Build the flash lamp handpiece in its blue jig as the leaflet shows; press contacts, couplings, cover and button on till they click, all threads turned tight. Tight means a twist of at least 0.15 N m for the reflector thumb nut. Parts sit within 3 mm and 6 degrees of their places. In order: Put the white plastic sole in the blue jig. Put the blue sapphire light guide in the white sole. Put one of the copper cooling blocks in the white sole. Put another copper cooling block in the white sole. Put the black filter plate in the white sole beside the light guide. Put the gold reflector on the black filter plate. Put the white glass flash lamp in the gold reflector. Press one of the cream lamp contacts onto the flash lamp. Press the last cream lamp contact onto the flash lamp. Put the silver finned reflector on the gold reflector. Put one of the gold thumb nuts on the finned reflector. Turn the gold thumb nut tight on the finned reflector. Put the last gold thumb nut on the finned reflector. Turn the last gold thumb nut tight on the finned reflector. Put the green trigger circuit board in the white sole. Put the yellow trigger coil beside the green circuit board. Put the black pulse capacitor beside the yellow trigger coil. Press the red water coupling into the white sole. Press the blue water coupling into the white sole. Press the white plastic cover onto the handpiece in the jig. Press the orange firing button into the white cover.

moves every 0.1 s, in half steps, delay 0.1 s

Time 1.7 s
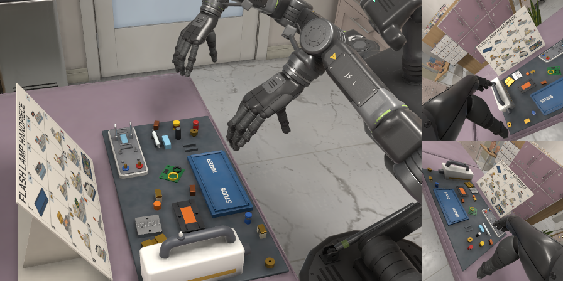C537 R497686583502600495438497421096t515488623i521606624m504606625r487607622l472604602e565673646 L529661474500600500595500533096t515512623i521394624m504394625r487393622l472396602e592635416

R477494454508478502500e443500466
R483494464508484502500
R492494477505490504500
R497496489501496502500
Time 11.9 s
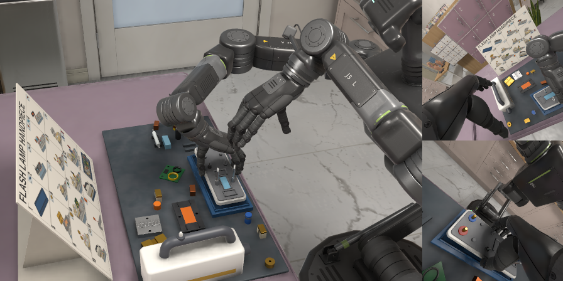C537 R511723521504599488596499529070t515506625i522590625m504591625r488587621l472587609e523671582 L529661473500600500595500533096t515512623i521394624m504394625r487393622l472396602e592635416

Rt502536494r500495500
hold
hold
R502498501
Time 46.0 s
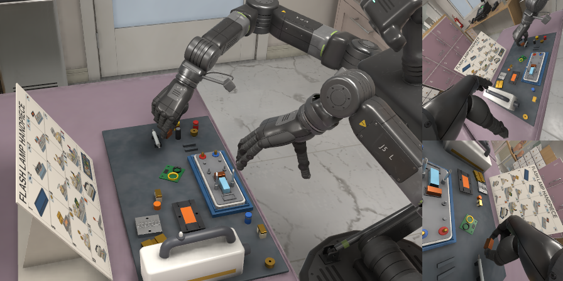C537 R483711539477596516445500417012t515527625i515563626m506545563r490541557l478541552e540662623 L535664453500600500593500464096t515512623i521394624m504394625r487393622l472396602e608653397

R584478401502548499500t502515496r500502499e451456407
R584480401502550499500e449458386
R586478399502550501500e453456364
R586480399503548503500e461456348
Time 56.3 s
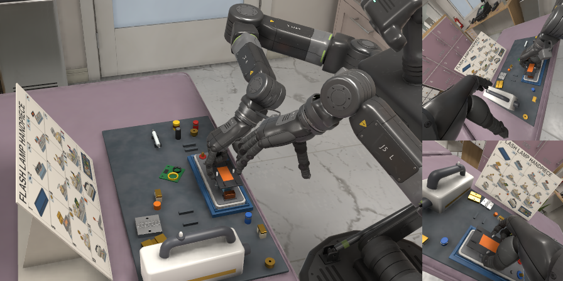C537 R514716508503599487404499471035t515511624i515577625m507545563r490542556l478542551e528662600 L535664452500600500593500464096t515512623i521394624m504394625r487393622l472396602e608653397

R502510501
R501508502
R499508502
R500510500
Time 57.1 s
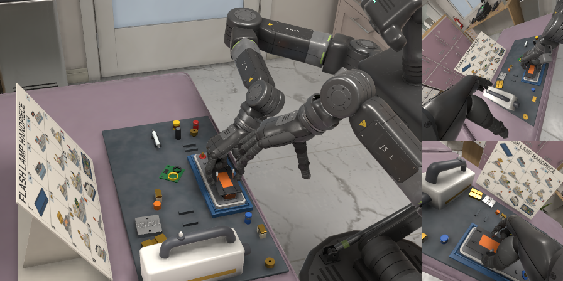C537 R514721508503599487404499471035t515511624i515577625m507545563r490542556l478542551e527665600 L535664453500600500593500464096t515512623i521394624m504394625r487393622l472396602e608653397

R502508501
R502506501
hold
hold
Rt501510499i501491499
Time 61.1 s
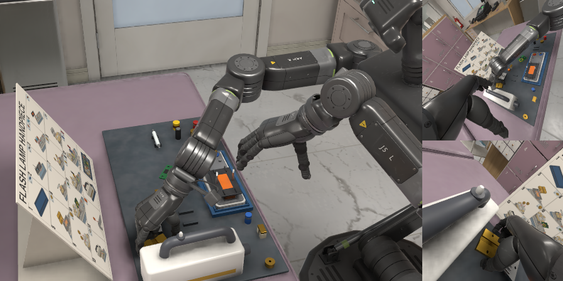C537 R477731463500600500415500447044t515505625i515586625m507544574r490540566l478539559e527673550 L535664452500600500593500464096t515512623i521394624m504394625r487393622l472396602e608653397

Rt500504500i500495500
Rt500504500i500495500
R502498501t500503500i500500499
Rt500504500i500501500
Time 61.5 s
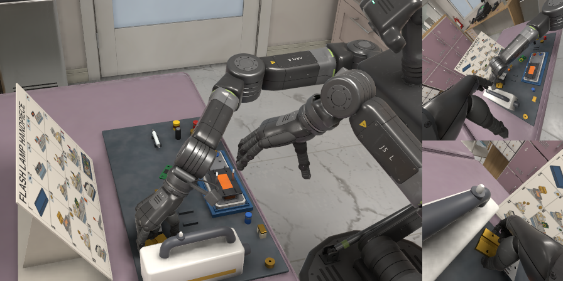C537 R477731463500600500416500447037t515510625i515581625m507544574r490540566l478539559e527673550 L535664452500600500593500464096t515512623i521394624m504394625r487393622l472396602e608653397

hold
Rt501499500
Rt501504500i501494500r500500499
Rt501509499i501488499m500500497r500500497l501501498
R501492502t501514498i501484498
R503466505499502502500m500500497r500500497l501501497
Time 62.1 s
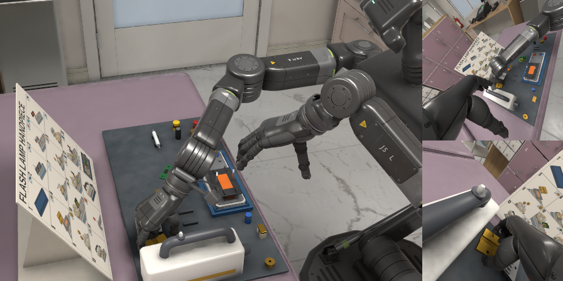C537 R477731463500600500416500446034t515512625i515580625m507544573r490540565l478539559e527673550 L535664452500600500593500464096t515512623i521394624m504394625r487393622l472396602e608653397

R506434508t500515498i501484498m500500497r500500497
R523412529500504500500m500500497l501500498e495448534
R544414552501508498500m500500497r500500497l500500498e492442558
R560424575500512500500m500500497l500500498e490444580
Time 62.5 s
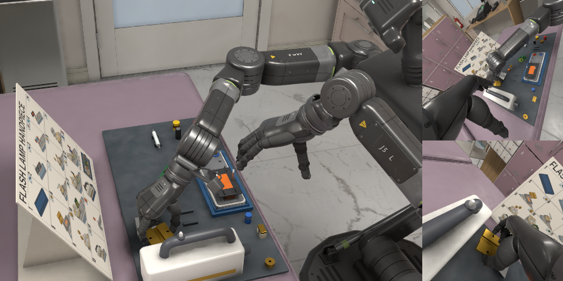C537 R480719466500600500414500448033t515513624i515579625m507544569r490540561l479540555e525664557 L535664452500600500593500464096t515512623i521394624m504394625r487393622l472396602e608653397

R571434586500514500500e494452590
R578450594501516498500m500500497r500501497l500501498e500458591
R581460595501516498500e505464587
R583480598502516499500m500500497l500501498e507476585
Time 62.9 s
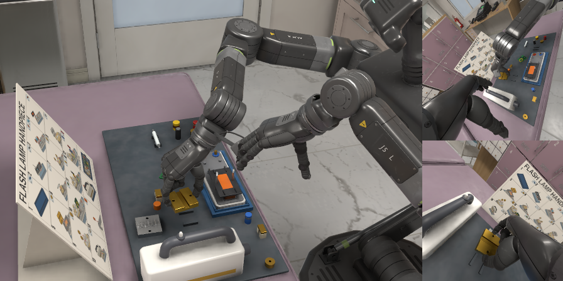C537 R492708480499600499410499456033t515513624i515579625m507544566r490540559l478540553e525657571 L535664452500600500593500464096t515512623i521394624m504394625r487393622l472396602e608653397

R581496597502516499500e509488579
R573506589503516497500m500501498r500501499l500501499e510492569
R564510576501514496500
R550512558501510496500
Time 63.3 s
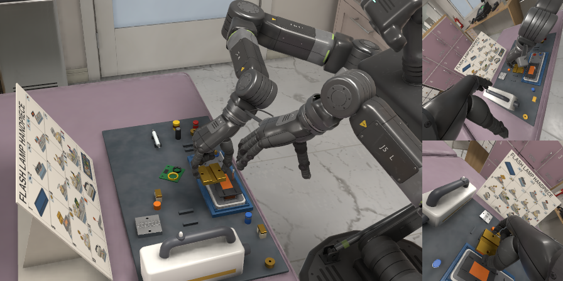C537 R509706501499600500406499467033t515513624i515579625m507545563r490541557l478542551e527653590 L535664453500600500593500464096t515512623i521394624m504394625r487393622l472396602e608653397

R538510544502508499500r500502499
R520506524
hold
hold
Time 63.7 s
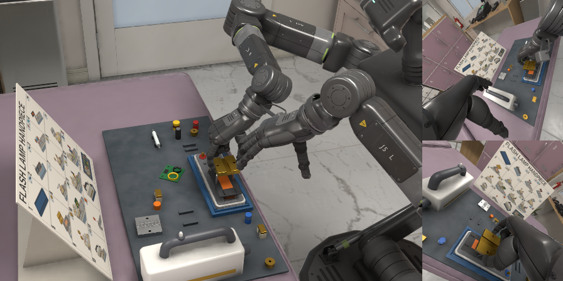C537 R515708508500600500404500471034t515513624i515579625m507545562r490543556l478542551e528653594 L535664453500600500593500464096t515512623i521394624m504394625r487393622l472396602e608653397

hold
hold
R501498502498498499500
R499500502
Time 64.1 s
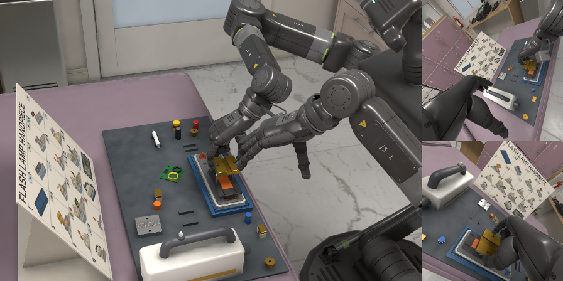C537 R515708508500600500404500471034t515513624i515579625m507545562r490543556l478542551e528654594 L535664452500600500593500464096t515512623i521394624m504394625r487393622l472396602e608653397

R499504502496498499500
R500508500
R502510501
R502510501
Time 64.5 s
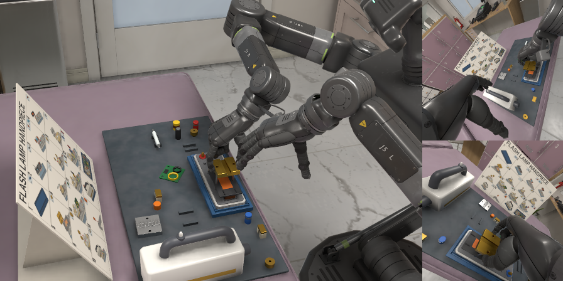C537 R515710508501600499405500470034t515513624i515579625m507545562r490543556l478542551e527655595 L535664453500600500593500464096t515512623i521394624m504394625r487393622l472396602e608653397

R504508501
R502508501
R502508501
R502510501
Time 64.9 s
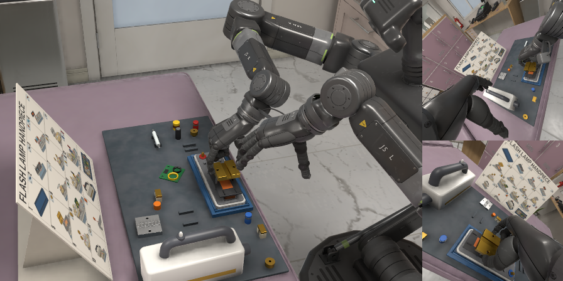C537 R515712508501600499405500470034t515513624i515579625m507545562r490543556l478542551e527656595 L535664452500600500593500464096t515512623i521394624m504394625r487393622l472396602e608653397

R501510502
R501510502
R501510502
R502510501
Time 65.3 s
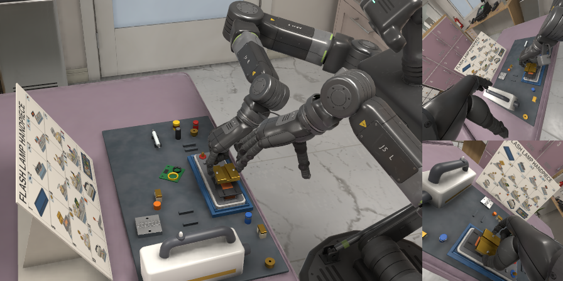C537 R515715508501600499405500470034t515513624i515579625m507545562r490543556l478542551e527658595 L535664452500600500593500464096t515512623i521394624m504394625r487393622l472396602e608653397

R502510501
R502508501
R501508502e500500500
R502508501
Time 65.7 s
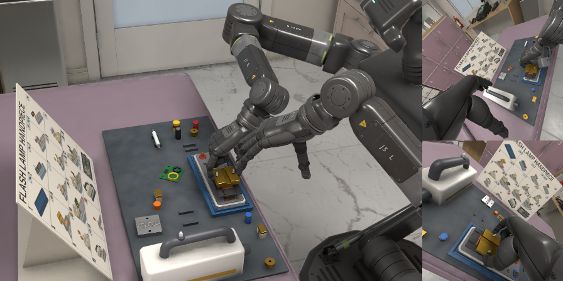C537 R515717508501600499405500470034t515513624i515579625m507545562r490543556l478542551e527659594 L535664452500600500593500464096t515512623i521394624m504394625r487393622l472396602e608653397

R502508501
R501510502
R499508502
hold
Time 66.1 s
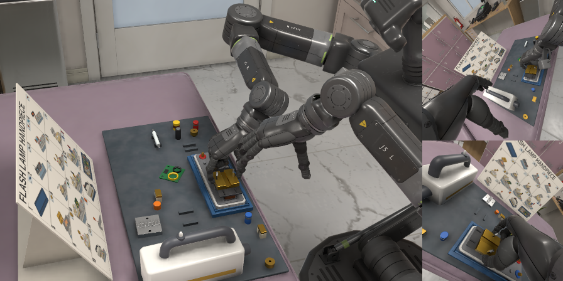C537 R515719508501600499405500470034t515513624i515579625m507545562r490543556l478542551e526660594 L535664452500600500593500464096t515512623i521394624m504394625r487393622l472396602e608653397

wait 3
Rt501508499i501492499
Rt500501500i500500501
Rt500499500i500501500
Rt500499500i500502500
Rt500498500i500502499
Rt500497500i500502500
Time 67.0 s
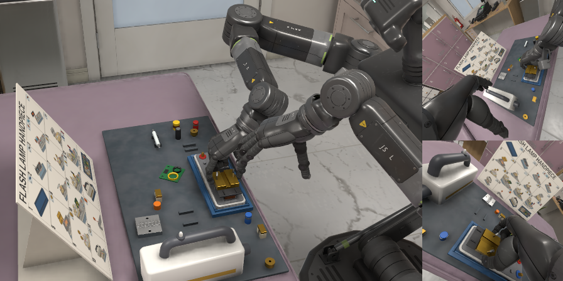C537 R515720508501600499405500470038t515510624i515581625m507545562r490543556l478542551e526660594 L535664452500600500593500464096t515512623i521394624m504394625r487393622l472396602e608653397

Rt500495500i500505500m500499504r500498504l501498502
R503492503t500498500m500499506l500499503
R500470506m500500507r500498507l501498505
R489452518m500500506l500499504
R460458547m500500506r500499504
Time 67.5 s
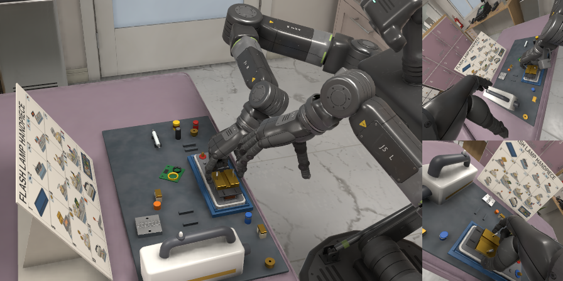C537 R515716509501600499405500470042t515508624i515586625m507544569r490541561l478540555e527658596 L535664452500600500593500464096t515512623i521394624m504394625r487393622l472396602e608653397

R432480581l500500502e529502581
R413500603r500500502e537516598
R409508610r500500502l500500502e541522590
R407512609501502502500e540526580
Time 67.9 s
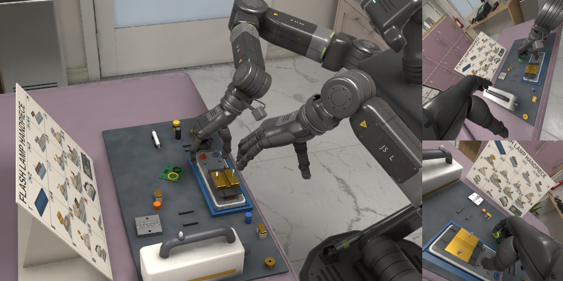C537 R501713524501600499405501470042t515508624i515586625m507544574r490540565l478540558e534660614 L535664453500600500593500464096t515512623i521394624m504394625r487393622l472396602e608653397

R407512609e538520565
R408514607l501500501
R411512604
R422518595
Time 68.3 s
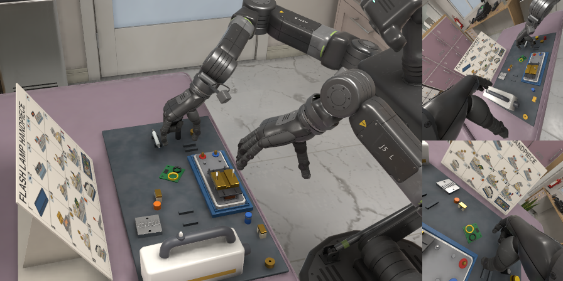C537 R482716546500600500404500471042t515508624i515586625m507544574r490540566l479539559e541664626 L535664453500600500593500464096t515512623i521394624m504394625r487393622l472396602e608653397

R434522579
R459532551
R481538524
R496530505
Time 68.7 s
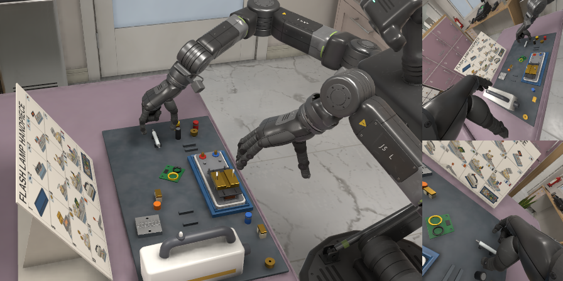C537 R470721559500600499404500471042t515508624i515586625m507544574r490540566l479539560e543667629 L535664453500600500593500464096t515512623i521394624m504394625r487393622l472396602e608653397

hold
hold
R502496501
hold
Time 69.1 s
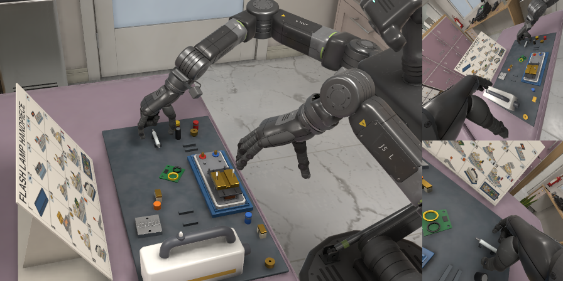C537 R469725560500600500404500471042t515508624i515586625m507544574r490540566l479539560e543669629 L535664453500600500593500464096t515512623i521394624m504394625r487393622l472396602e608653397

R501502498502500501500t500506500i500495500e495494495
R501508496t500511500i500489500
R501516496502502501500t500512500i500488500
R502520499t500510500i500488500
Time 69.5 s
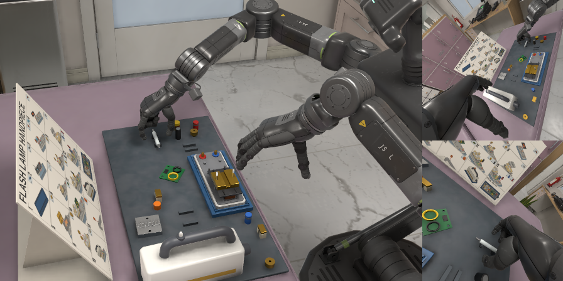C537 R469727560500600501404500471028t515517624i515577625m507544574r490540566l479539560e543668628 L535664453500600500593500464096t515512623i521394624m504394625r487393622l472396602e608653397

R502518499t500509500i500487500
Rt500508500i500492500
Rt500509500i500494500
Rt501501500i501495499
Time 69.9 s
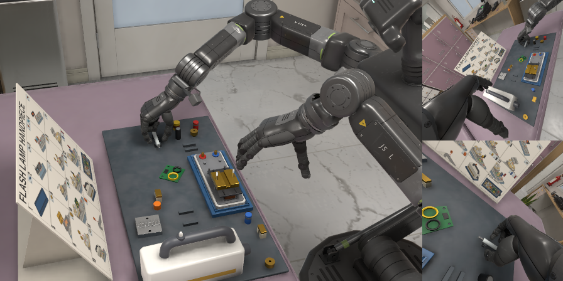C537 R469730560500600501404500472013t515527624i515565626m507544574r490540566l479539560e542669628 L535664453500600500593500464096t515512623i521394624m504394625r487393622l472396602e608653397

Rt501505499i501490498m500500498r500500498l500500498
Rt500502500i500499500m500500501r499500500l500499500
Rt500504499i500498499m499500500
Rt500499501i500504501m500500501r500500501l500500501
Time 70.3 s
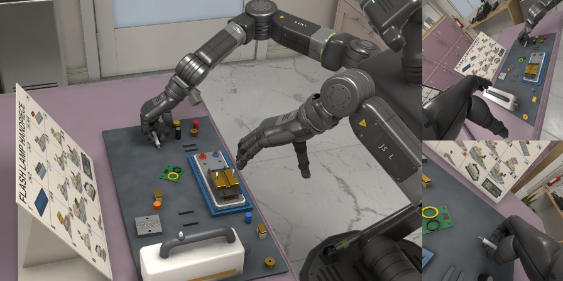C537 R469730560500600501404500472006t515531624i516560624m506544574r490540566l479539559e542669628 L535664453500600500593500464096t515512623i521394624m504394625r487393622l472396602e608653397

R502496499t500500501i500503501
hold
Rt500501500
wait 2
Rt500506500i500494500
R502498499500498500500
Ri501493500
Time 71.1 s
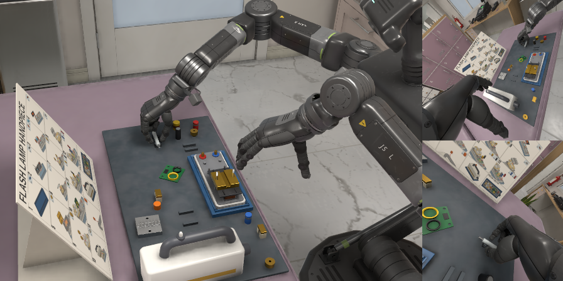C537 R469729560500600501404500472004t515533625i516561626m507544574r490540566l479539559e542669628 L535664453500600500593500464096t515512623i521394624m504394625r487393622l472396602e608653397

R502498501500500500500t500506500i501493500
Rt500504499i500498499
Rt501505498i501494497
Rt501509497i502490496m500500497r500501498l500500498
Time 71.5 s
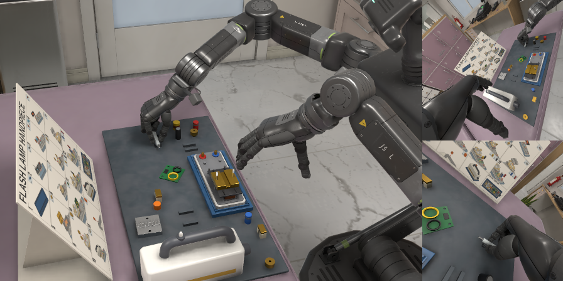C537 R469729560500600501404500471000t515536625i516557626m507544574r490540566l479539559e542669628 L535664453500600500593500464096t515512623i521394624m504394625r487393622l472396602e608653397

Rr500500497l501500497
R502496499t501506498i501494498m500500497
R502492499m500500497r500500497l501500498
R502464499m500500497r500500497l500500498
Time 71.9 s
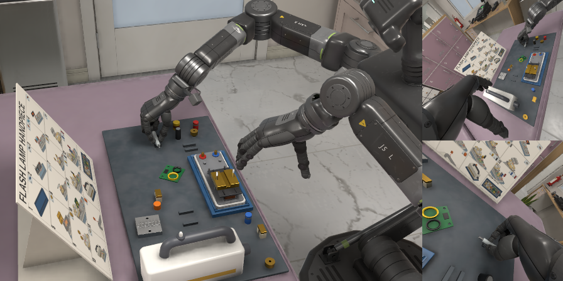C537 R469729560500600501404500471000t515536625i516557626m507544571r490540563l479539557e542669628 L535664453500600500593500464096t515512623i521394624m504394625r487393622l472396602e608653397

R505436495m500500497
R515424483
R531436465r499501499l500501499e493474488
R553452438e487474480
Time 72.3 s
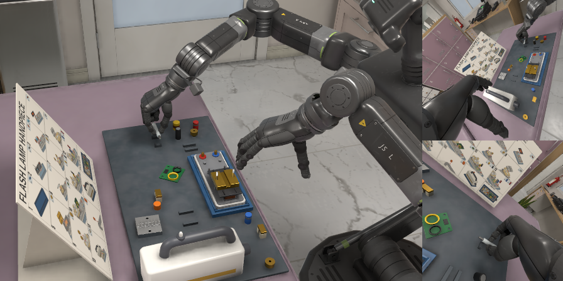C537 R471718558500600501404500471000t515536624i516556625m507544568r490540560l479539555e543665628 L535664453500600500593500464096t515512623i521394624m504394625r487393622l472396602e608653397

R571464416e479476469
R583472403r500501499e472478459
R586474399t501507498i501493498m500500499l500500499e467474447
R586476401t501508498i501492498m500500498r500501499
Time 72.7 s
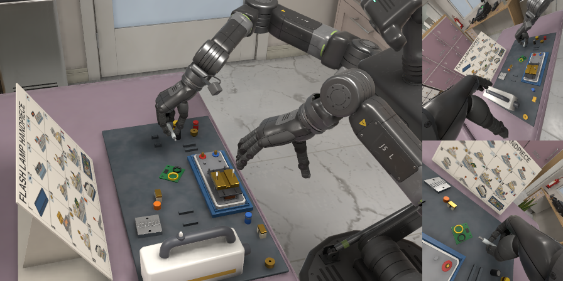C537 R485712541499600501404500471000t515536624i516556625m507544567r490541560l478540554e538660621 L535664453500600500593500464096t515512623i521394624m504394625r487393622l472396602e608653397

R589472398t501509497i501491497m500500497r500501498l500501498
R588472400t501511497i501490497r500501498
R586474401t501512496i502489496m500501498r500501498l500501498e467462410
R580478408m500501498r500501498
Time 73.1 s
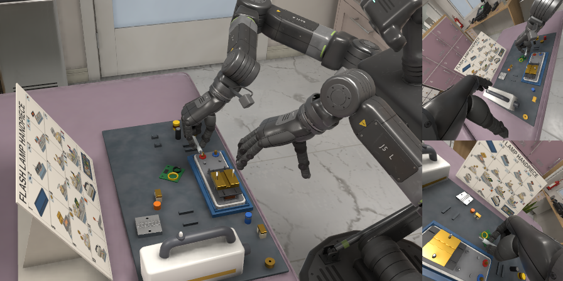C537 R502707521499600501404500471000t515536624i516556626m507544565r490542557l478541552e531655605 L535664453500600500593500464096t515512623i521394624m504394625r487393622l472396602e608653397

R571486418501500498500
R552508442
R532530465
R516546486t501510497i501490496
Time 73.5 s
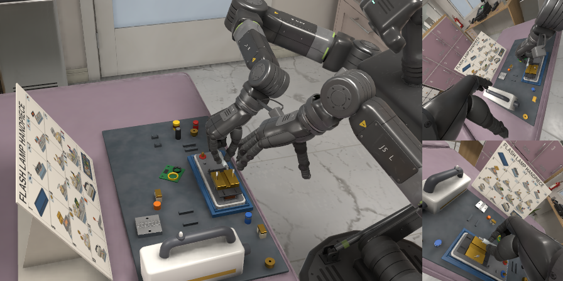C537 R515707506500600501404500472000t515537624i516556626m507545563r490543556l478542551e527652591 L535664452500600500593500464096t515512623i521394624m504394625r487393622l472396602e608653397

R505546497t501506498i501494498
R501532502t501505498i501495498m500499502r500500501l501500501
R501512502r500499502l501499502
Rm500499503
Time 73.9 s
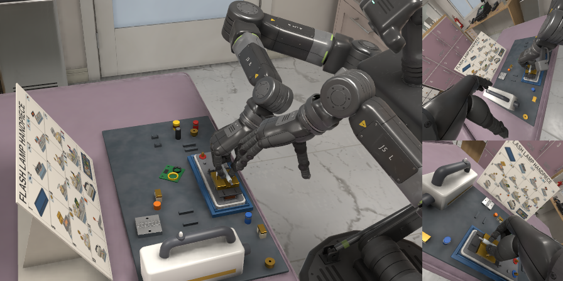C537 R516714505500600501404501472000t515536624i516556626m507545564r490543557l478542552e526656590 L535664452500600500593500464096t515512623i521394624m504394625r487393622l472396602e608653397

Rr500499502
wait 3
R499498502
hold
hold
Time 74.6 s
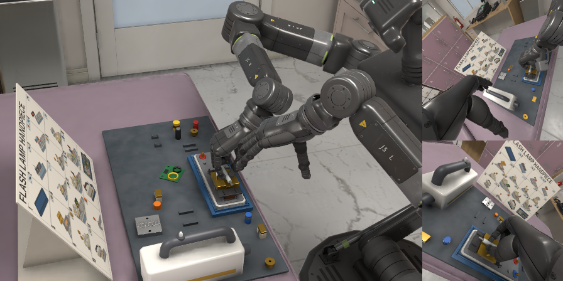C537 R516714505500600501404501471000t515536624i516557625m507544566r490542559l479541553e526656590 L535664452500600500593500464096t515512623i521394624m504394625r487393622l472396602e608653397

hold
R501500502502502501500
R500500500506504502500
R501504498507504504500e498492479
R502506499
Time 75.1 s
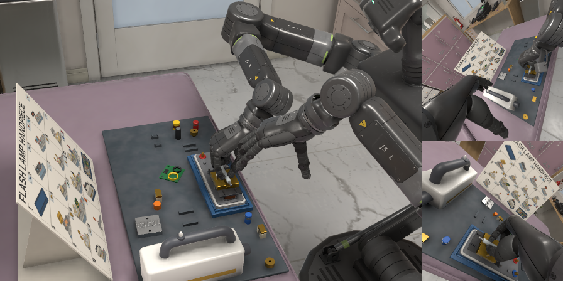C537 R516715505499600504404500473000t515536624i516556625m507544566r490542559l479541553e526655588 L535664452500600500593500464096t515512623i521394624m504394625r487393622l472396602e608653397

R501508502502500501500
R501508502
R501506502
Rt502506499l500500501
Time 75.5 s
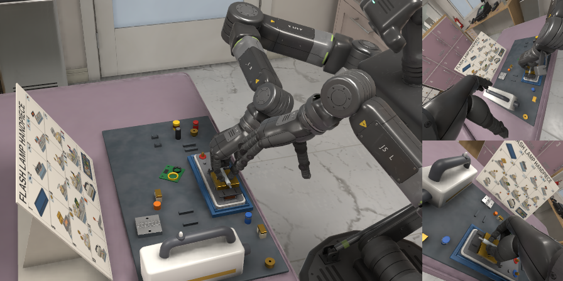C537 R515716505499600504404500473000t515536624i516556625m507544566r490542559l479541553e526655587 L535664453500600500593500464096t515512623i521394624m504394625r487393622l472396602e608653397

R501498502t502508498i501493498
Rm500500499r500501499l500500499
hold
Rm500501498r500501498l500501498
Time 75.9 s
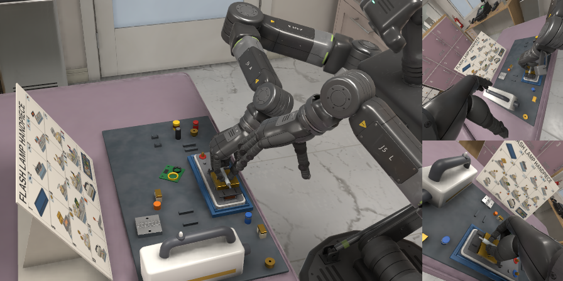C537 R515716505499600505404500473000t515536624i516556625m507544565r490542558l478541553e526655587 L535664452500600500593500464096t515512623i521394624m504394625r487393622l472396602e608653397

hold
hold
R502494501t501506499i500495499l501500501
R502490501m500499501r500499501
R502490501m500499502r500499502
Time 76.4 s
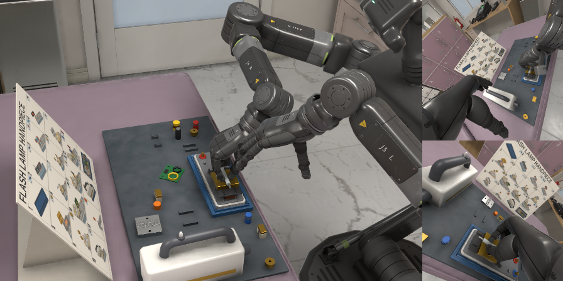C537 R516716505499600505404501473000t516536624i516557626m507545564r490543557l478541552e526655587 L535664452500600500593500464096t515512623i521394624m504394625r487393622l472396602e608653397

Ri501494498l500499501
hold
hold
R501498502500498500500
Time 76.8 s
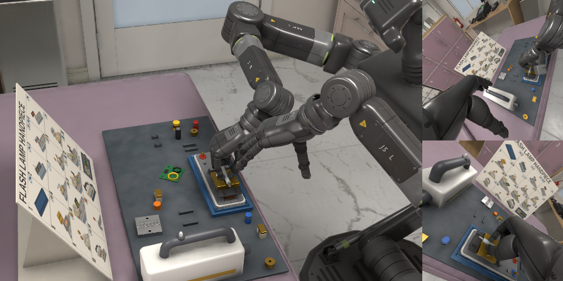C537 R516715505499600505404501473000t516536625i516556626m507544566r490542559l478540553e526655587 L535664452500600500593500464096t515512623i521394624m504394625r487393622l472396602e608653397

R501500502498492499500
R501502502498490499500
R501504502
R501506502
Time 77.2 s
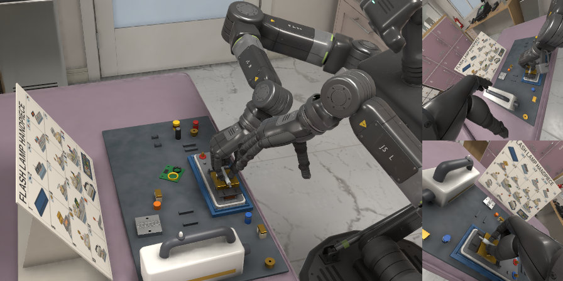C537 R516716505499600504405501469000t516536625i516556626m507544566r490542559l478540553e526656589 L535664453500600500593500464096t515512623i521394624m504394625r487393622l472396602e608653397

R502506501
R502504501
R501498502t500507498i501493498
Rr500500499
Rm500500499l500501499
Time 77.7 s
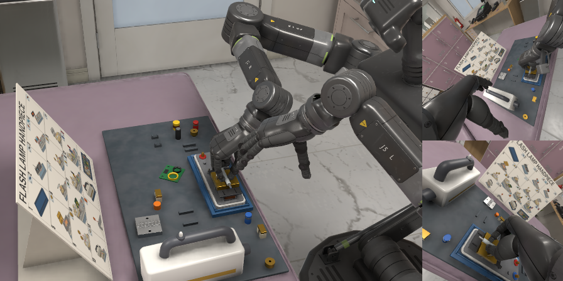C537 R516716505499600504405500469000t515536625i516556626m507544566r490542559l478540553e526656589 L535664453500600500593500464096t515512623i521394624m504394625r487393622l472396602e608653397

R502498501
hold
hold
Rt501505498i501495498
Rt500501500i500499500
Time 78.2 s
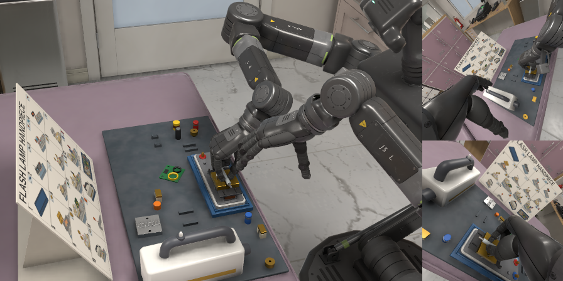C537 R516716505499600504405501469000t515536625i516556626m507544565r490542558l478541553e526656589 L535664452500600500593500464096t515512623i521394624m504394625r487393622l472396602e608653397

Rt500499500i500501500
Rt500499500i500502500
Rt500498500i500502500
Rt500498500i499503500
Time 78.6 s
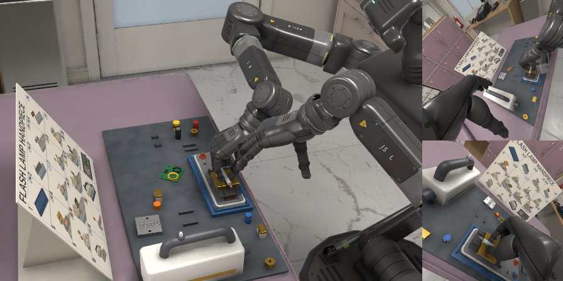C537 R516716505499600504405501469001t515534625i516557626m507544565r490542558l478541553e526656589 L535664452500600500593500464096t515512623i521394624m504394625r487393622l472396602e608653397

R501496502t500494500i499507500m500500502r500500502l500499501
R502494499500496500500t501490499i499514499r500498503l500500503
R512486487498478499500t500486500i499519499r500497504l501498505
R523478471498458499500t500484500i500517500m499500502r500498503l501499504
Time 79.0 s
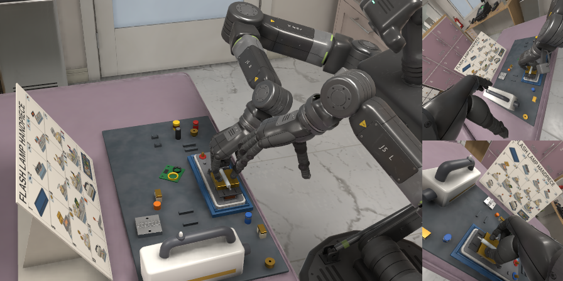C537 R516715504499600504407501464017t515525624i515570625m507544567r490540561l478540555e526656589 L535664452500600500593500464096t515512623i521394624m504394625r487393622l472396602e608653397

R533476455499434498500t500489500i500510500m499500506l500500502
R541480443499414498500i500503500r500500502l500500502e501502504
R544490438499406498500m500500505
R547500436497404497500r500500502
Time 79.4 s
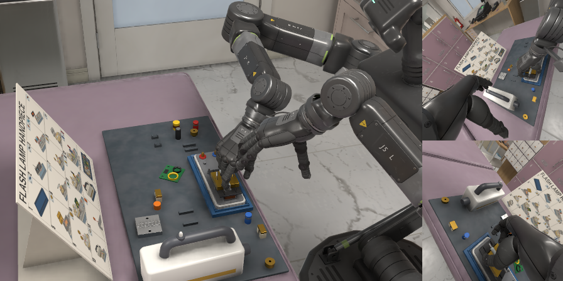C537 R523712495499600503432502426032t515514624i515580625m506544573r490539563l478540558e526656590 L535664452500600500593500464096t515512623i521394624m504394625r487393622l472396602e608653397

R545516436497406497500r500501501
R542526437497406497500r500501501l500500501
R541534441496414499500r500501501
R537536450496426499500e490548447
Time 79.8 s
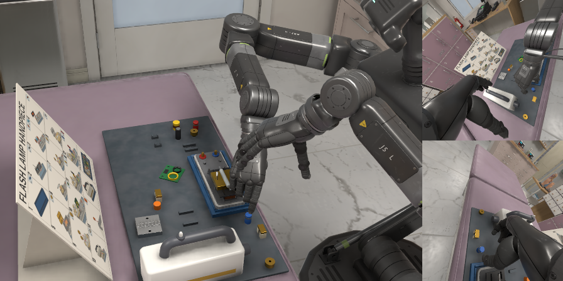C537 R532716481499600502497502400033t515514624i515580625m506544574r490540565l478539559e524664582 L535664452500600500593500464096t515512623i521394624m504394625r487393622l472396602e608653397

R529540464496446499500e493544457
R516540480498466499500
R508528492498484499500
hold
